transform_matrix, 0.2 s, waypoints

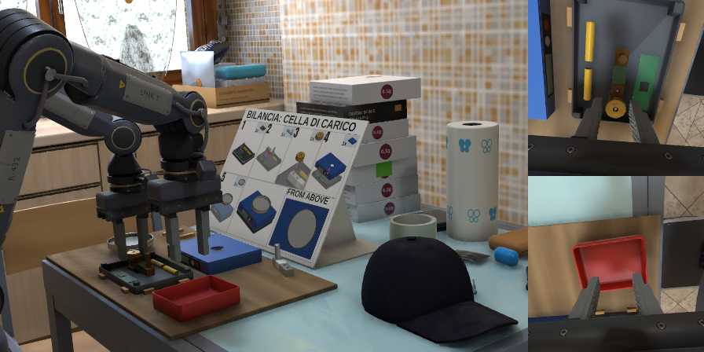R 423 -201 108, 0 0 -100, -100 0 0, 40. L 435 45 49, 0 0 -100, -100 -3 0, 33. Base. Camera -140 -1242 465, 56 81 -20, 82 -58 -5
right matrix: -0.002 -1.000 -0.001 0.423 -1.000 0.002 -0.002 -0.201 0.002 0.001 -1.000 0.108; gripper: 0.040
left matrix: 0.032 -1.000 0.000 0.435 -1.000 -0.032 0.001 0.045 -0.001 0.000 -1.000 0.049; gripper: 0.033
base: 0.000 0.000 0.000

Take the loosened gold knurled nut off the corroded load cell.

right matrix: -0.002 -1.000 -0.001 0.423 -1.000 0.002 -0.002 -0.202 0.002 0.001 -1.000 0.108
left matrix: -0.434 -0.901 0.000 0.435 -0.901 0.434 0.000 0.045 0.000 0.000 -1.000 0.049
